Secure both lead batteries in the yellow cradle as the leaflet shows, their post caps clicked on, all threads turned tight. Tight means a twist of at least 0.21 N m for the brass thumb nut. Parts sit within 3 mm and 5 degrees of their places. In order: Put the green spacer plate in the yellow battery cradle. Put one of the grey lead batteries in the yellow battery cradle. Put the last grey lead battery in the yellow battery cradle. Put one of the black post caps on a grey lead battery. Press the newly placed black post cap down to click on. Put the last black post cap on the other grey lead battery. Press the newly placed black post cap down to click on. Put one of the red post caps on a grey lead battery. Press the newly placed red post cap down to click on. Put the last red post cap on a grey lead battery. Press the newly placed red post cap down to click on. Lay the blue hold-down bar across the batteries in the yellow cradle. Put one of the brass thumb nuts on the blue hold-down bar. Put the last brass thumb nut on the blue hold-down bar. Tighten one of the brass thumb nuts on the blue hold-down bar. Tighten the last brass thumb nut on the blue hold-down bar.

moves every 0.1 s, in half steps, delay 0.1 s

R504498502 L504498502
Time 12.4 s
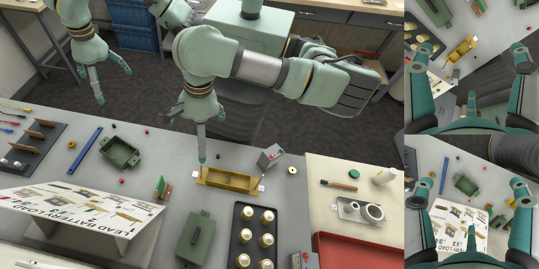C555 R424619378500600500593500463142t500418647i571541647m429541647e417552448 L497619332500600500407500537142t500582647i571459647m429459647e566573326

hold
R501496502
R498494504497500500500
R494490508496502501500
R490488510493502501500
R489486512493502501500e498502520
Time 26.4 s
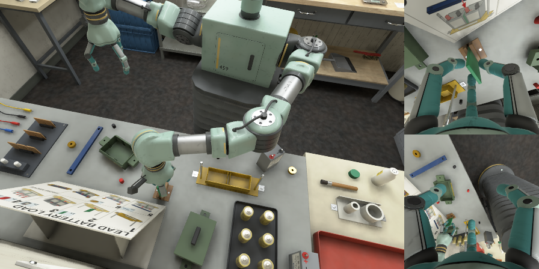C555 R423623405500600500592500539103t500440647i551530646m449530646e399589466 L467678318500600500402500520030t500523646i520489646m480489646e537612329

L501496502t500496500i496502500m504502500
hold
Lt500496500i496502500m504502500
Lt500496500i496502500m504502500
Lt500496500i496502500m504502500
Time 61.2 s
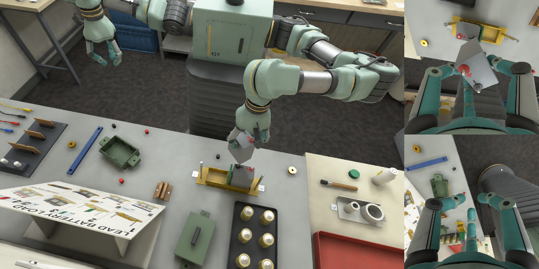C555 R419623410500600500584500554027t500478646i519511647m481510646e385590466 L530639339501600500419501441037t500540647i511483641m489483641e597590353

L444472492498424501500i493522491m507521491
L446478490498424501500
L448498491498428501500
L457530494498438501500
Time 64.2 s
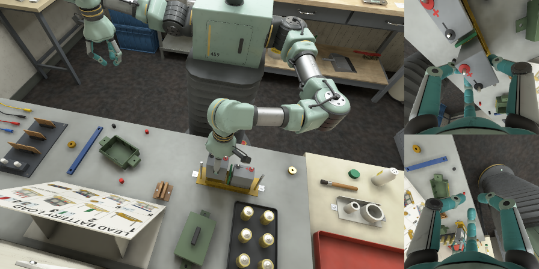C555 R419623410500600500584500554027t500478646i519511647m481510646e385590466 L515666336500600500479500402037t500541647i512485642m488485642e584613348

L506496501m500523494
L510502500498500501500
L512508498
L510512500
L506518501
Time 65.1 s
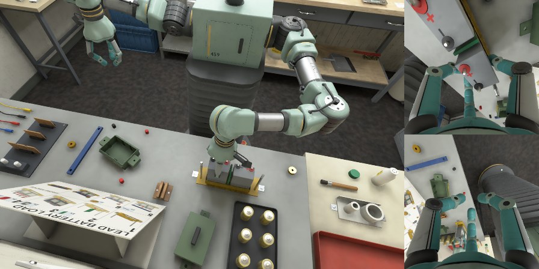C555 R419623410500600500584500554027t500478646i519511647m481510646e385590466 L516673335500600500479499402037t500541647i512485642m488485642e585617349

L504512502
hold
hold
hold
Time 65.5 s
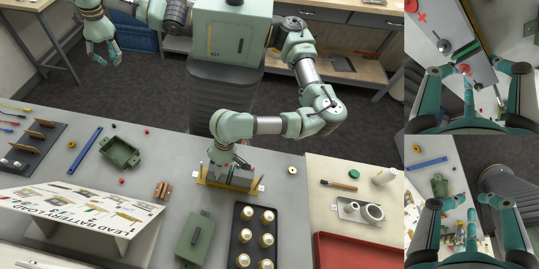C555 R419623410500600500584500554027t500478646i519511647m481510646e385590466 L516676335499600499479499402037t500541647i512485642m488485642e586619349

hold
L501500502t500481495i497509497m503509497
Lt500501500i499500500m501500500
Lt500502500i501499500m499499500
Lt500503500i503500500m497500500
Lt500503500i504500500m495500500
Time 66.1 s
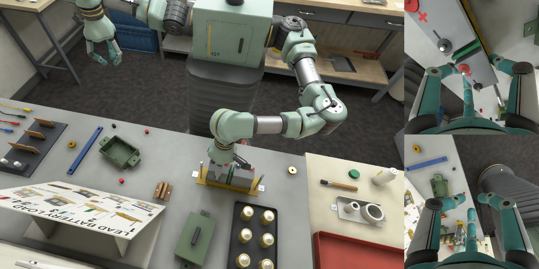C555 R419623411500600500584500554027t500478646i519511647m481510646e385590466 L516676335499600499479499402041t500543647i512482642m489483642e586619349

Lt500507500i514496502m485495502
Lt500510500i528491504m471491504
Lt500506500i532490503m468490503
Lt500501500i520495502m481496502
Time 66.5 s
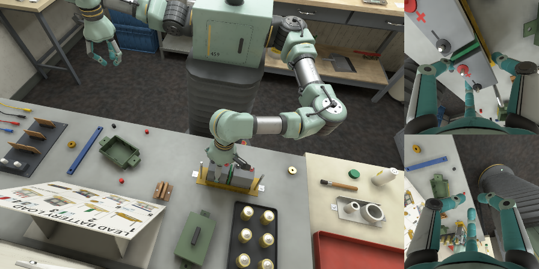C555 R419623410500600500584500554027t500478646i519511647m481510646e385590466 L516676335499600499479499402077t500552647i536475646m464475646e586619349

Lt500496500i506500501m494500501
L503484503m501502501
L503462503
L503440503m501501500
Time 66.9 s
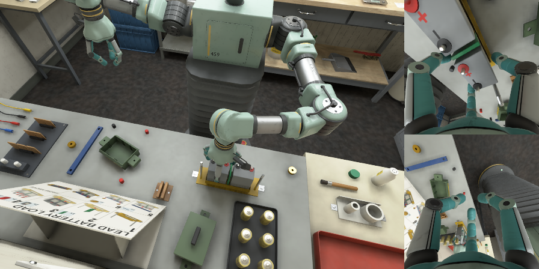C555 R419623410500600500584500554027t500478646i519511647m481510646e385590466 L516674335499600499479499402082t500549647i542475647m458475647e586618349

L503426503t500492499i490506499m510506499
L504432515502486499500t500497500i497502500m503502500
L505450535502462499500t500495500i496503500m504503500e499488498
L506472552500444500500
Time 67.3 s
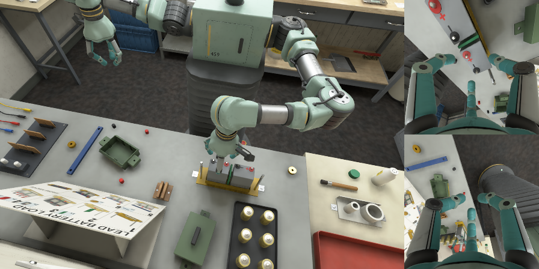C555 R419623410500600500584500554027t500478646i519511647m481510646e385590466 L516663337500600499484499401071t500544647i537478646m463478646e586611348

L507486562500434500500t500491499i489507498m511507498
L508494563500432500500t500497500i497502500m503501500
L508498563502430499500t500495500i496502500m504502500
L507518556502436499500t500493499i492504499m508504499
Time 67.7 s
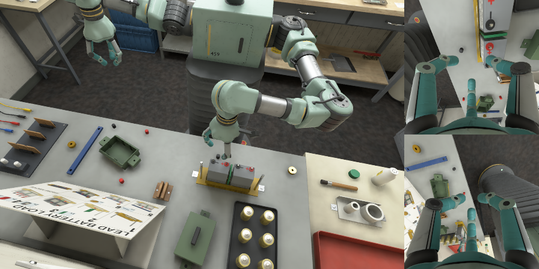C555 R419623410500600500584500554027t500478646i519511647m481510646e385590466 L517661349500600499531499405059t500538646i532482646m468481646e586615349

L505552547501448502500t500497500i498501500m502501500
L505584532501466502500t500496500i497502500m503502500
L506596516i501500501
L504588505t500492498i490506497m510506497
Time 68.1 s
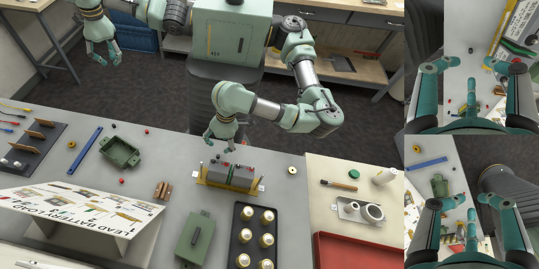C555 R419623410500600500584500554027t500478646i519511647m481510646e385590466 L518674355500600500554500416049t500533646i528484646m472484646e587627350

L503568503t500498500i498501500m502501500
L501542502500500500500t500496501i497502501m503501501
L503518503t500495499i494503499m505503499
Lt500483494i480512491m520512491
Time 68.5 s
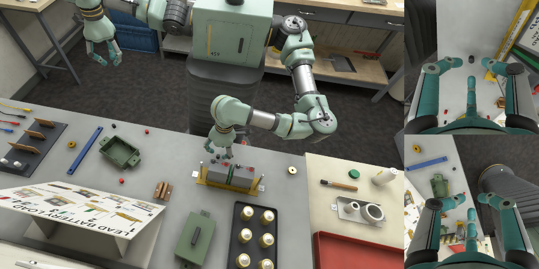C555 R419623410500600500584500554027t500478646i519511647m481510646e385590466 L518684355500600500554500416038t500527646i523487646m477486646e587634351

Lt500496499i495503499m505503499
Lt500505502i506496503m494497503
hold
Lt500502502i502499502m498499502
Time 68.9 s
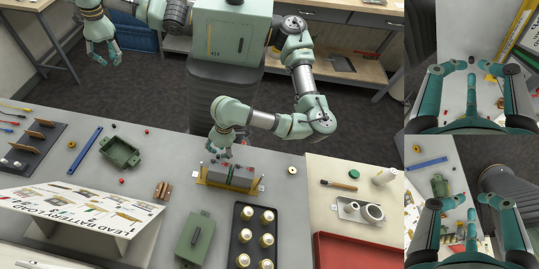C555 R419623410500600500584500554027t500478646i519511647m481510646e385590466 L518684355500600500554500416032t500526646i520488646m480488646e587634351

Lt500490497i488507495m512507495
Lt500496500i498502500m503501500
Lt500494498i492505497m508504497
Lt500488495i486508492m514508492
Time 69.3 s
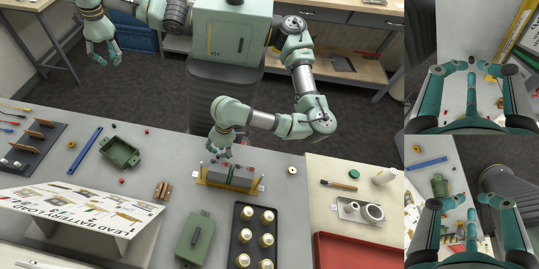C555 R419623410500600500584500554027t500478646i519511647m481510646e385590466 L518684355500600500554500416020t500520645i515492644m485491644e587634351

Lt500502501i504498502m496498502
hold
hold
L501506502
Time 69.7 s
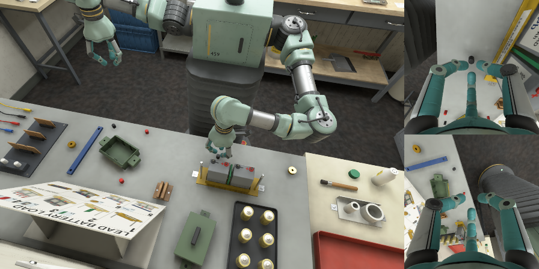C555 R419623410500600500584500554027t500478646i519511647m481510646e385590466 L518684355500600500554500416024t500521646i517491646m483490646e587634351

L500516503
L500526503i501499500
L500530503
L501526502
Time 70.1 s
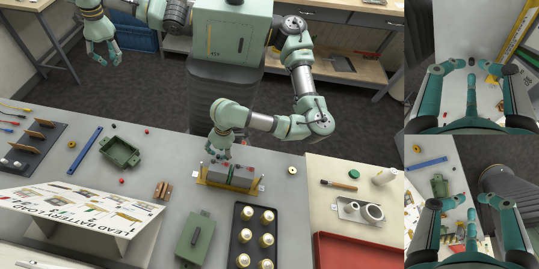C555 R419623410500600500584500554027t500478646i519511647m481510646e385590466 L517688356500600500554500416028t500522646i519489646m481489646e587637352

L501522502e501506502
L501516502
L503512500
L503506503
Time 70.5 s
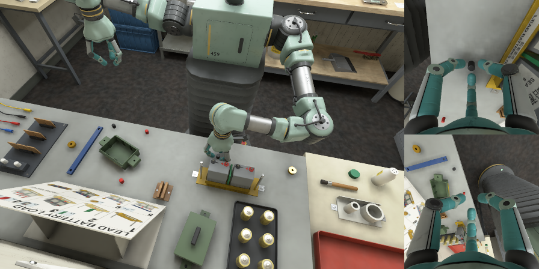C555 R419623410500600500584500554027t500478646i519511647m481510646e385590466 L517692355500600500554500416028t500522646i519489646m481489646e587638352

hold
hold
Lt500497500i497502500m503502500
Lt500496500i496502500m504502500
L503498500i496502500m504502500
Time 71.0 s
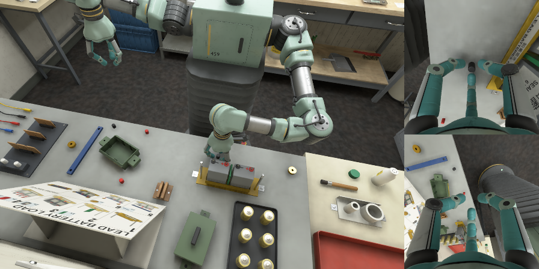C555 R419623410500600500584500554027t500478646i519511647m481510646e385590466 L517692356500600500554500416027t500522646i519489646m482489646e587638352

Lt500496500i496502500m504502500
Lt500496500i496502500m504502500
Lt500496500i496502500m504502500
Lt500496500i496503500m504503500
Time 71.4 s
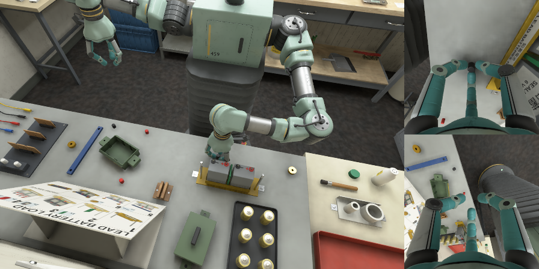C555 R419623410500600500584500554027t500478646i519511647m481510646e385590466 L517692356500600500554500416016t500517646i514492647m486492647e587638352

Lt500496500i496503500m504503500
Lt500499499i497502498m503502498
Lt500494497i491505494m509505494
Lt500489494i485508490m515508490
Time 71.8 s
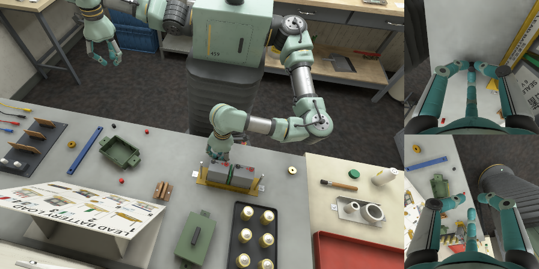C555 R419623410500600500584500554027t500478646i519511647m481510646e385590466 L517692356500600500554500416012t500515647i512493647m488494647e587638352

Lt500488494i484509490m516509490
Li485508491
hold
hold
L501472502
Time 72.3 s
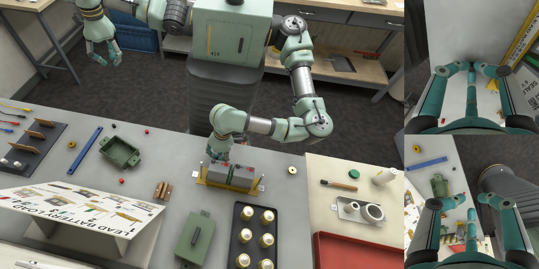C555 R419623410500600500584500554027t500478646i519511647m481510646e385590466 L517693355500600500554500416009t500514646i511494646m489494646e587638352

L504444499
L508420491500496500500
L515412480500492500500
L525408464500488500500
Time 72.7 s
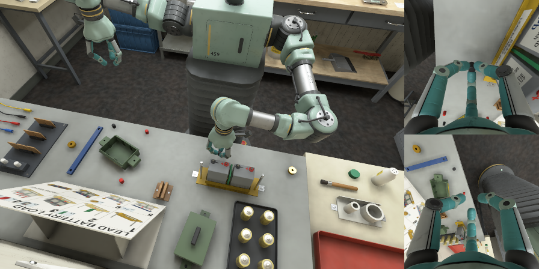C555 R419623410500600500584500554027t500478646i519511647m481510646e385590466 L518683354500600500555500416009t500514646i511494646m489494646e587633351

L535408448500484500500
L543410436500478500500
L547412431500476500500
L547416431500476500500
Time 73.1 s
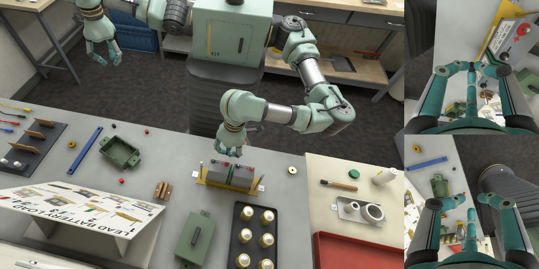C555 R419623410500600500584500554027t500478646i519511647m481510646e385590466 L525664343500600500566500425009t500514646i511494646m489494646e594618350

L545428435500478500500
L533466452500484500500
L520502473
L510518490499496498500
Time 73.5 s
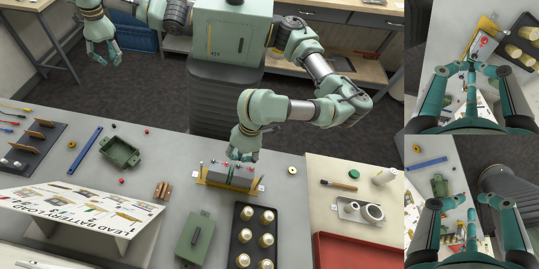C555 R419623410500600500584500554027t500478646i519511647m481510646e385590466 L531656333500600501573501432009t500514646i511494646m489494646e598612350

hold
hold
hold
hold
L503498503
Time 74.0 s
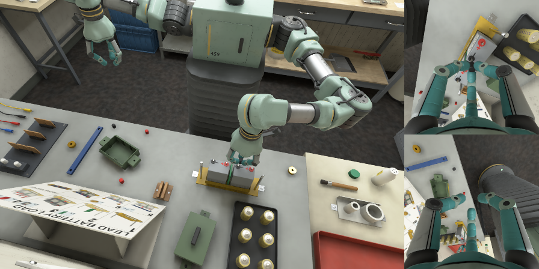C555 R419623410500600500584500554027t500478646i519511647m481510646e385590466 L532658332500600500574500433009t500514646i511494646m489494646e598612350

hold
Lt500488493m514509491
hold
hold
hold
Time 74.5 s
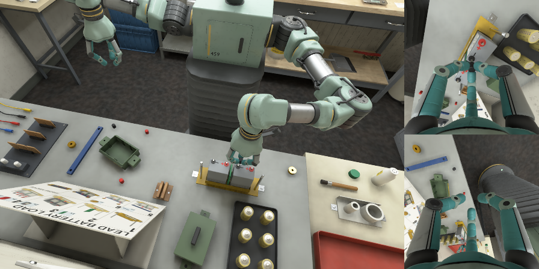C555 R419623410500600500584500554027t500478646i519511647m481510646e385590466 L532658332500600500574500433009t500513645i511494646m489494646e598612350

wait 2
L501504502
L500512503501500502500
L500520503
L501522502
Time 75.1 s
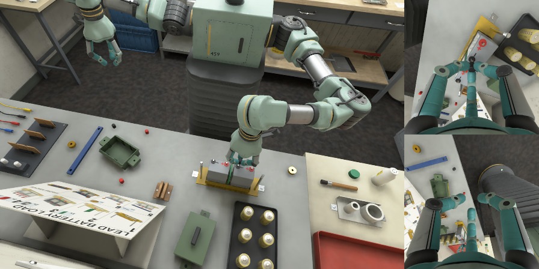C555 R419623410500600500584500554027t500478646i519511647m481510646e385590466 L531660333500600500574500433009t500513645i511494646m489494646e598613350

L503520500
L501516502
L501512502
L501510502
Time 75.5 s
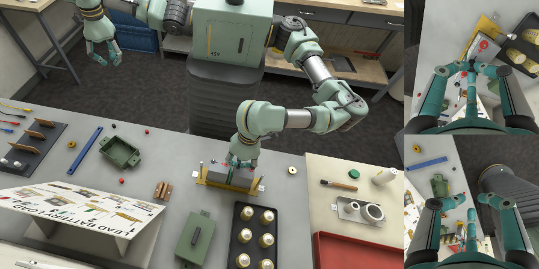C555 R419623410500600500584500554027t500478646i519511647m481510646e385590466 L531663332500600501574501433009t500513645i511494646m489494646e598616350

L504508502
L504506502
hold
hold
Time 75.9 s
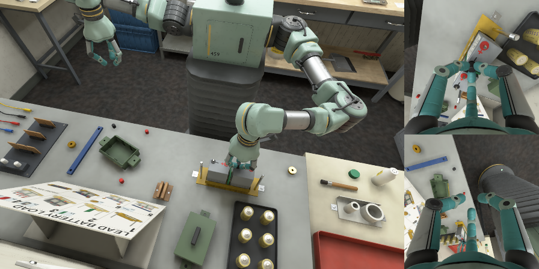C555 R419623410500600500584500554027t500478646i519511647m481510646e385590466 L531665332500600501574500433009t500513645i511494646m489494646e598617350

hold
Lt500491496i489506494m511507493
Lt500497499i496502498m504502498
L501500502t500501500i501500500m499500500
Lt500502500i502499500m498499500
Lt500503500i503498500m497499500
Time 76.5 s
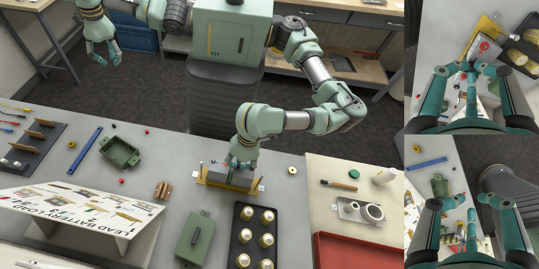C555 R419623410500600500584500554027t500478646i519511647m481510646e385590466 L531665332500600501574500433012t500515646i512493646m488493646e598618350

Lt500504500i503498500m497498500
Lt500505500i505497500m495497500
hold
hold
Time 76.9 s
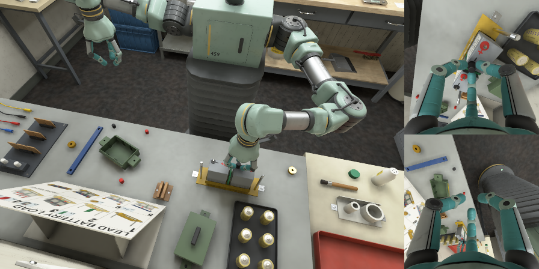C555 R419623410500600500584500554027t500478646i519511647m481510646e385590466 L531666332500600501574500433019t500519646i515491646m485492646e598618350

Lt500501501
L504494502
L504488502
L504480502
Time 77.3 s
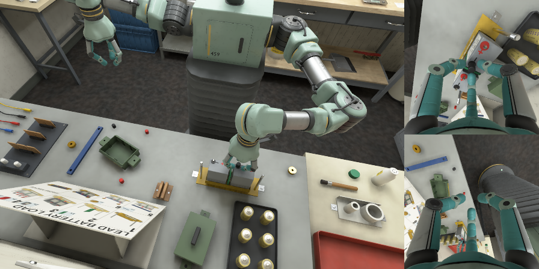C555 R419623410500600500584500554027t500478646i519511647m481510646e385590466 L531665332500600501574500433025t500521647i518490646m482490646e598617350

L504476502
L503476500
L501484502
hold
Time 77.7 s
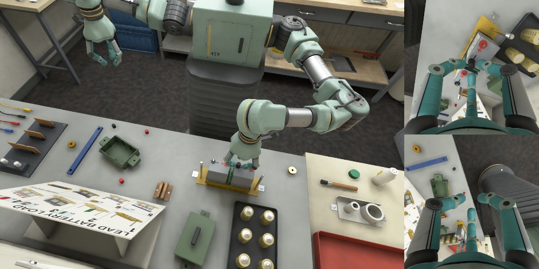C555 R419623410500600500584500554027t500478646i519511647m481510646e385590466 L531661332500600500574500433025t500521647i518490646m482490646e598615350

L503496503
Lt500495500i497501501m503501501
Li497502501
Lt500495500i496502500m504502500
Lt500495500i495503500m505503500
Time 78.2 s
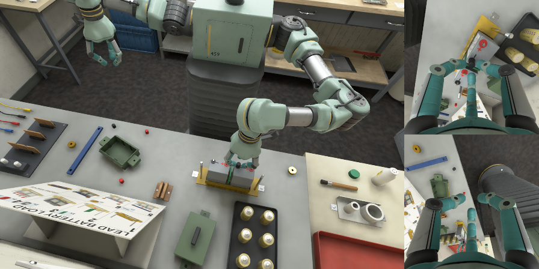C555 R419623410500600500584500554027t500478646i519511647m481510646e385590466 L531661332500600501574500433020t500517647i516491647m484491647e598615350

Lt500495500i495503500m505503500
Lt500495500i495503500m505503500
Lt500495500i495503500m505503500
Lt500495500i495503500m505503500
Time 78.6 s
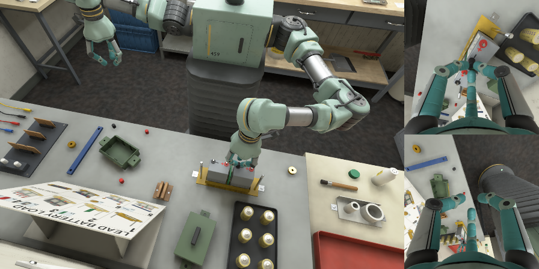C555 R419623410500600500584500554027t500478646i519511647m481510646e385590466 L531661332500600501574500433009t500512647i511493647m489493647e598615350

Lt500495500i495503500m505503500
Li496502499m503502499
Lt500495497i493504496m507504496
Lt500495497m507504496
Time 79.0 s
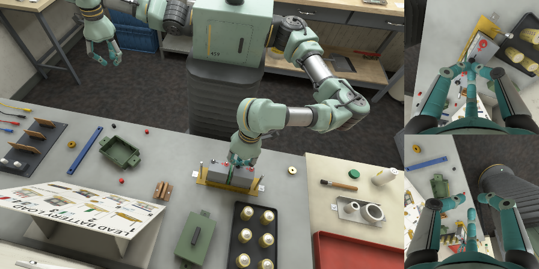C555 R419623410500600500584500554027t500478646i519511647m481510646e385590466 L531661332500600501574500433000t500507647i507496647m493496647e598615350

Li494504497
Lt500495498
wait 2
L501504502
L501512502
L503518503
L504520502
L504524502t500493497i491505495m509505495
